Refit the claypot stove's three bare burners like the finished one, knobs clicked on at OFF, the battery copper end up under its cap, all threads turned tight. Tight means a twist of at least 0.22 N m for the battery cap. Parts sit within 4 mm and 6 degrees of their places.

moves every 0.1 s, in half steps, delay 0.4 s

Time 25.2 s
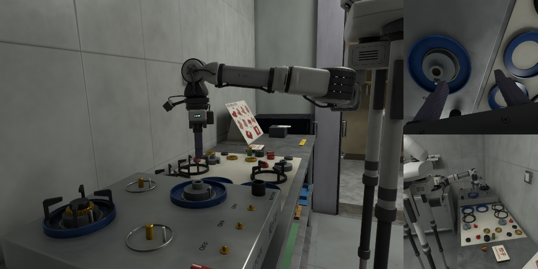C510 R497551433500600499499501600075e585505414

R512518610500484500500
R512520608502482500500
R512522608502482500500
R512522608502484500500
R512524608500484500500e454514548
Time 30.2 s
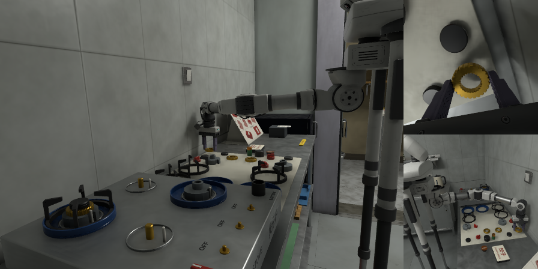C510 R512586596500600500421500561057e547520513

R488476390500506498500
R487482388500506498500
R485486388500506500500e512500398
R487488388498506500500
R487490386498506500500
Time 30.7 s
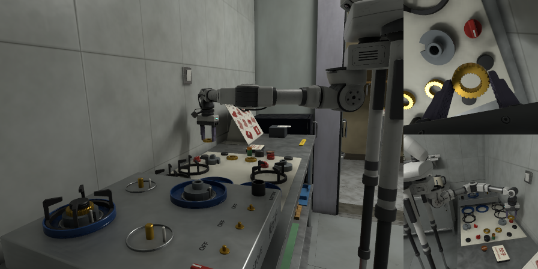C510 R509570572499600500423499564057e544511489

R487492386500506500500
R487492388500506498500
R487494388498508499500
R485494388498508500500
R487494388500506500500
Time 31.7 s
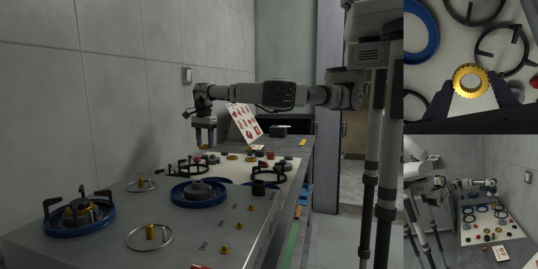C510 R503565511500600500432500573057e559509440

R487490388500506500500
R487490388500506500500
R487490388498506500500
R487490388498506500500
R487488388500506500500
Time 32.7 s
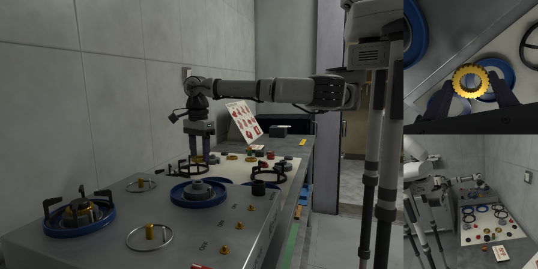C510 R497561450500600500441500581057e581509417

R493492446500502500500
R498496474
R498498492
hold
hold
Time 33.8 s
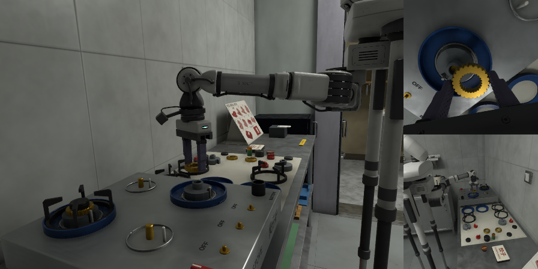C510 R494557419500600500446500584057e584507415

R503508479
R504510481
R503510487
R501510494
R500518498
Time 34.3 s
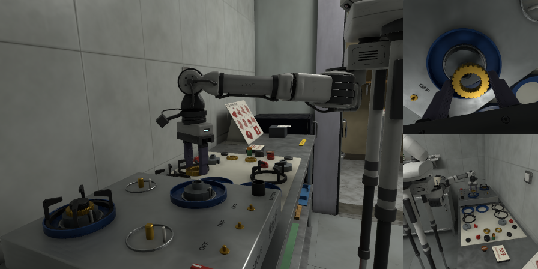C510 R494559414500600500446500584057e584508414

R500524500
R500528500
R500526500
R500518500
R500508500
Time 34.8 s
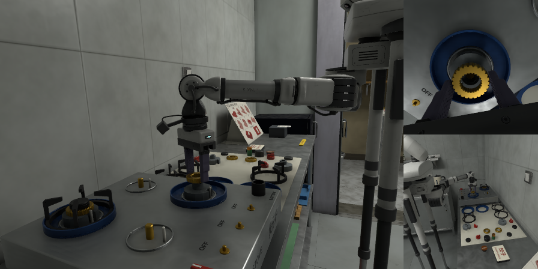C510 R495563411500600500446500584057e585510414

R500502500
hold
hold
R500500500500500500517
hold
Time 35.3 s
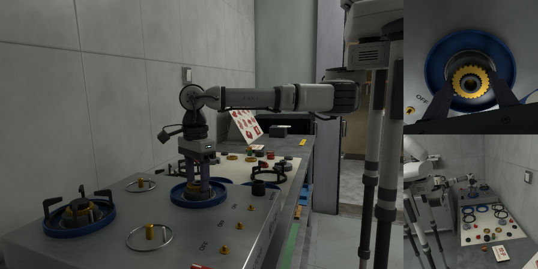C510 R495568411500600500446500584057e585512413

hold
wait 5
R500490500
R500474500
R501450512500500500484
R502428534
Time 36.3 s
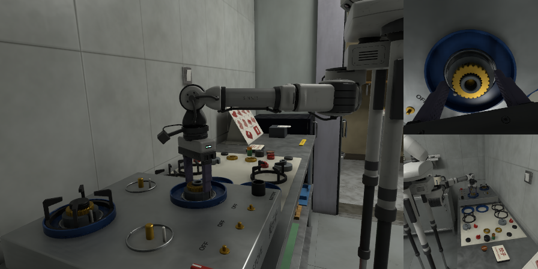C510 R495568411500600500446500584074e585512413

R504426561500498500500e495472505
R506444585500494500500e494476508
R508468601500494500500e490482509
R508484607500494498500e488492511
R508492607500494500500
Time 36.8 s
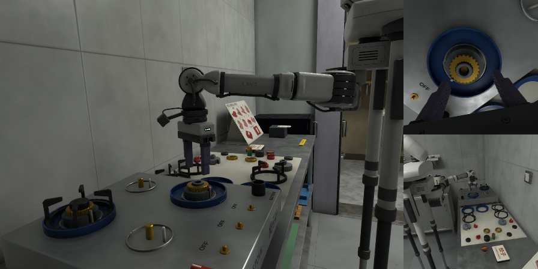C510 R495556416500600500445500584062e585507414

R508502609502494500500
R506506610502492500500
R506510610500492500500
R508514609500494500500
R508518609502494500500
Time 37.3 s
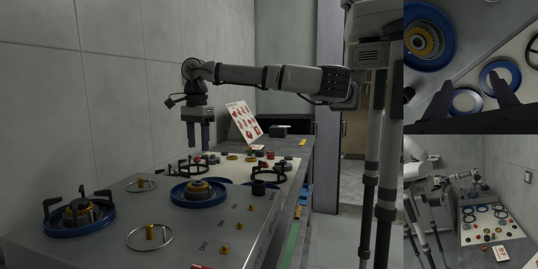C510 R497549444499600499441500581058e582503416

R508520607502494500500
R506522608500494500500
R506522608500494500500
R508524607502494500500
R507526605502494500500e457516552
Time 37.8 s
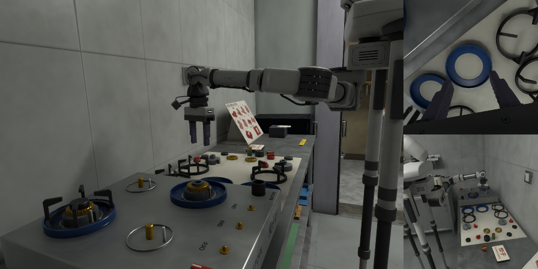C510 R498552473500600500435500576058e574503423

R507528605500494500500e456516558
R508528607500494500500e459512561
R508528607500494500500e462510565
R507528605502494500500e463512569
R507530605502494500500e464518573
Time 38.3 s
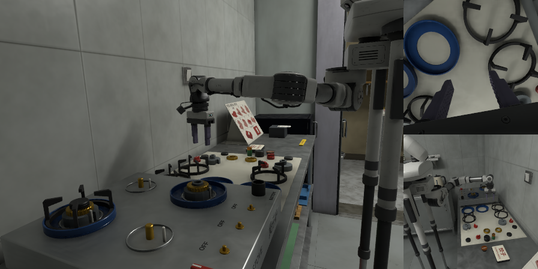C510 R500559502500600500431500573058e563505435

R507530603500494502500
R507532605500494502500
R507534605500494500500
R507534605502494500500
R507534603502494500500
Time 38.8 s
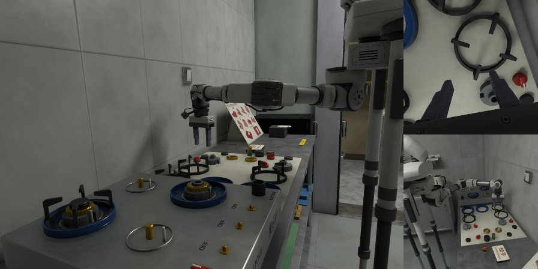C510 R501567531501600500427500568058e552509454

R507532603500494500500
R507534605500494502500
R507536603500494502500
R507530587
R505520563502496500500
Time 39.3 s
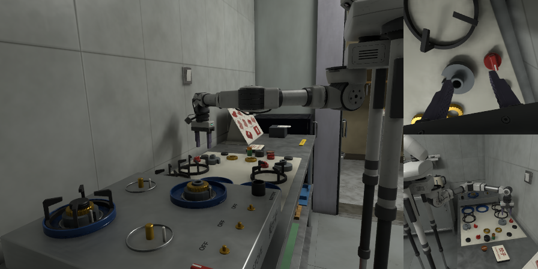C510 R503576559501600500423501564058e545513477

R502512534
R501504512
R500500502
hold
hold
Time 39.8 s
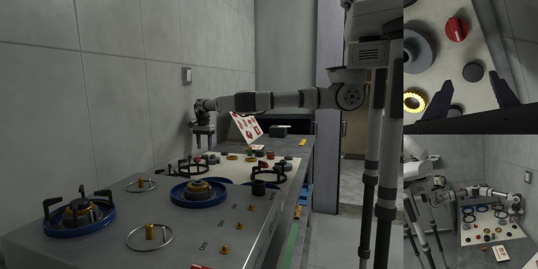C510 R504584582501600500420501560058e545518501

hold
R498520500
R498540499
R500546498
R500540498500500500460
R500526500500500500460
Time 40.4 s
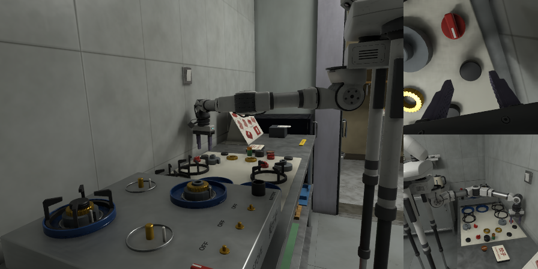C510 R504584583500600500420500560058e545518502

R500512502500500500460
R500504500
hold
R500500500500500500460
R500500500500500500490
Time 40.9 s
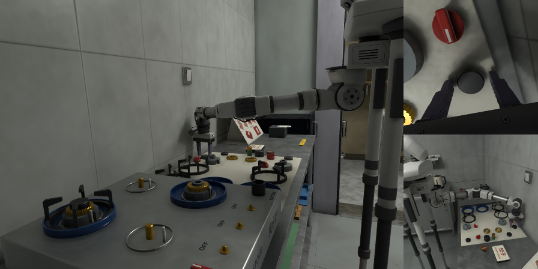C510 R504594582500600500420500561058e545523503

R500500500500500500490
R500500500500500500490
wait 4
R500482498
R502462489
R502438467500504502500
R504426441500510500500
R505432419500512500500
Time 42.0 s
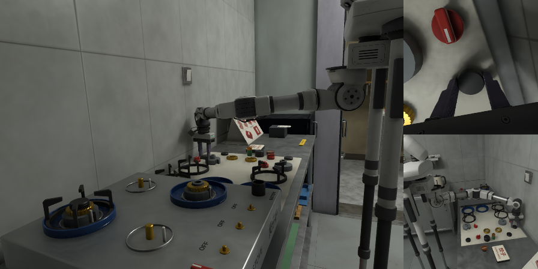C510 R504594582500600500420500561041e545523503

R505448404500514500500e499480402
R506460396498514499500
R507468393498514499500
R507474393500516498500
R507478391500516498500
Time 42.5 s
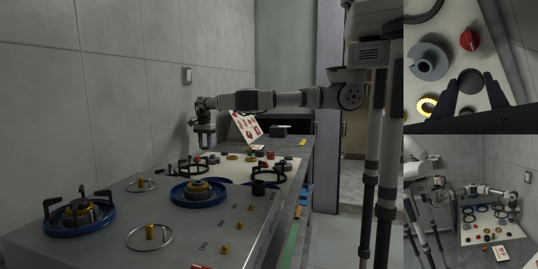C510 R505579571499600500424499565041e544515489

R506480389498516500500
R506480389498516500500
R507480391500516498500
R508480391500516498500
R506482389500516500500
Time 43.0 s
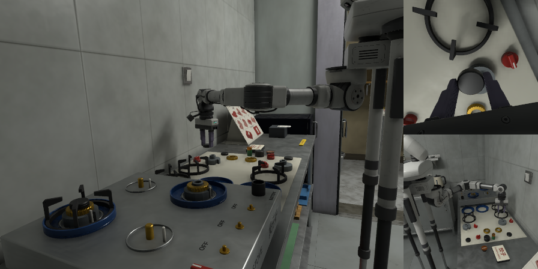C510 R507570539500600500435500576041e550510457

R507480391500514500500
R507478391498514499500
R507476391498516499500
R507474393500516500500e559498438
R506472400500514500500e555500447
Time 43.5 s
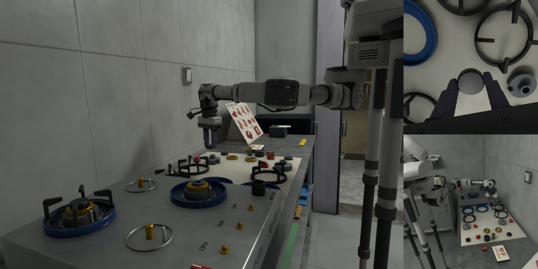C510 R509565513500600500446499584041e560508438

R506478422498510500500
R502484450498506500500
R501492477
R501498494500502498500
hold
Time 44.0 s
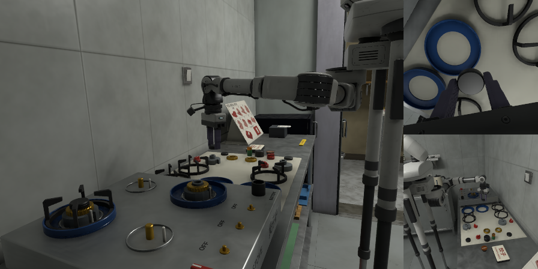C510 R511559484500600501458499591041e576507421

R500500500500500500500
hold
B499503500
B498509500
B497515499
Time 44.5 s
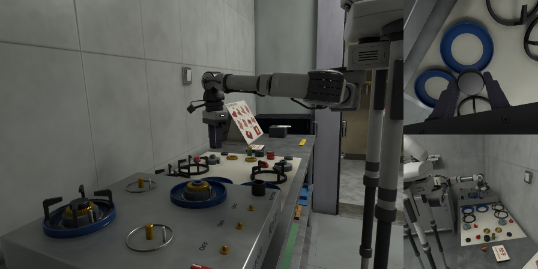C510 R512557477500600500462500592041e579506418

B496521499
B496526499
B495531499
B494534499
B493537498
B493540498
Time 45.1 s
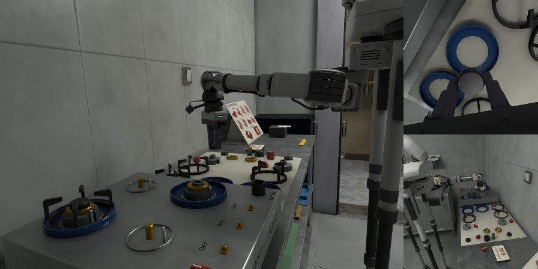C510 R511556472500600500462500592041e578506412

B493542498
B493542499
B493541499
B493540498
B493538498
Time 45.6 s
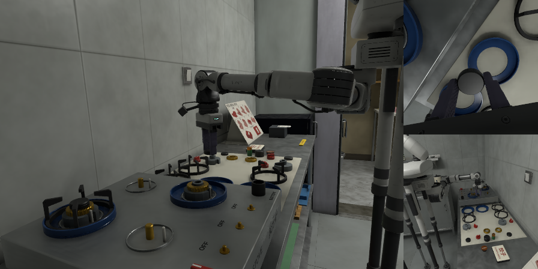C510 R505556455500600500462500593041e572506395

B494534499
B495530499
B496526499
B496521499
B497515499
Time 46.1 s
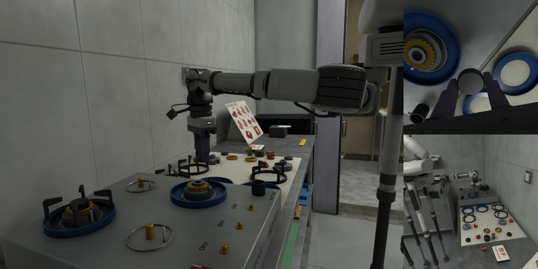C510 R499556434500600500463500593041e565506374

B498509500
hold
hold
R499500498
R499504482
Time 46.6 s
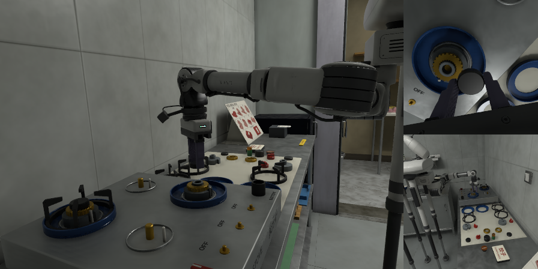C510 R495557422500600500463500593041e561506362

R501508465
R502510460
R502512467
R500516475
R500518484
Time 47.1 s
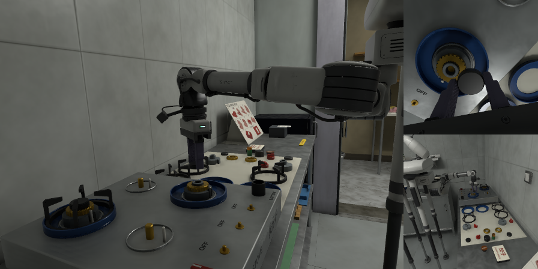C510 R495557420500600500463500593041e562506360

R499524490
R499526496
R500520500
R501512502
hold
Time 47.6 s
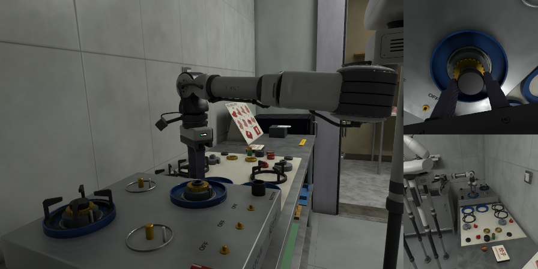C510 R495561412500600500463500593041e566508357

hold
R500502500500500500517
hold
hold
hold
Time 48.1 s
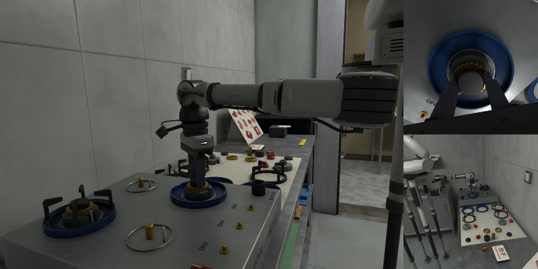C510 R495565411500600500463500593041e566510356

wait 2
R500496500
R500482500
R503466503500500500465
R516446521
R531436539
